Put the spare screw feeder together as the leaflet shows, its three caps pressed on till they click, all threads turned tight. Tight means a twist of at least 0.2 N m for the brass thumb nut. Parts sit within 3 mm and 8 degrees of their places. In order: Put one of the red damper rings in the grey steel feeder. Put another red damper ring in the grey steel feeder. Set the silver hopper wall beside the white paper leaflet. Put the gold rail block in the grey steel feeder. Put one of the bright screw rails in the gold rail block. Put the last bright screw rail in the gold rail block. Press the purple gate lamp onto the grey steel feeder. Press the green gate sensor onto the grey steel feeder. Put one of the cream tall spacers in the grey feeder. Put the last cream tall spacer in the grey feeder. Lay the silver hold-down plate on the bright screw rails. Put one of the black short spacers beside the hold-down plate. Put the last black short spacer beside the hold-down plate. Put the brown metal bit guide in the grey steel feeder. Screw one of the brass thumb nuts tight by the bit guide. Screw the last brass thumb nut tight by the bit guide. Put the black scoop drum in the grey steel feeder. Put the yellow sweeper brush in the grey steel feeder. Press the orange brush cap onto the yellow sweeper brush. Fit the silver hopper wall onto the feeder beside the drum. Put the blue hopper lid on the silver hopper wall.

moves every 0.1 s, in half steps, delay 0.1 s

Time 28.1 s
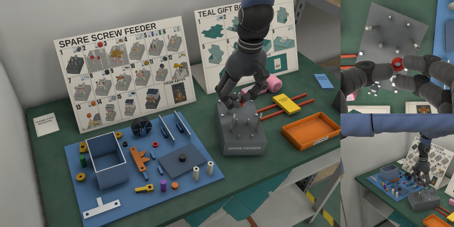C543 R550648416501600499405500468006t500483659i515516661m485507659e641507427

R501546496
R502532498
R499514496
hold
hold
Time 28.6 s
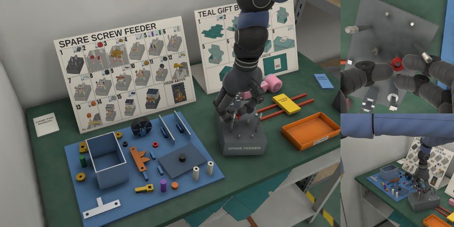C543 R550657416500600499405500468006t500483659i515516661m485507659e640514427

hold
R502500498498500500500
R502504498496500501500
hold
R499500496
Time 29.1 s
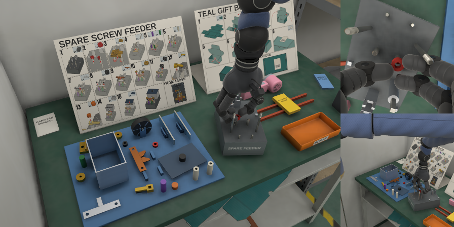C543 R550658416500600497405499468006t500483659i515516661m485507659e641514426

R499500496
R499502496
R500502498
R500504498
Ri500495497m500499499
